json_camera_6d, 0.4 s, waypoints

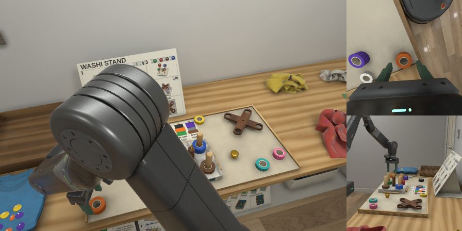R -247 260 722, 3 73 68, -10 68 -72, 66. Base. Camera 741, -3 -73 -68
{"arm": {"position": [-0.247, 0.260, 0.722], "rotation": [0.994, 0.046, -0.098, -0.103, 0.682, -0.724], "gripper": 0.066}, "base": [0.000, 0.000, 0.000]}

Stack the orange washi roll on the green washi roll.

{"arm": {"position": [-0.245, 0.285, 0.747], "rotation": [0.995, 0.041, -0.092, -0.095, 0.675, -0.731], "gripper": 0.066}, "base": [0.000, 0.000, 0.000]}
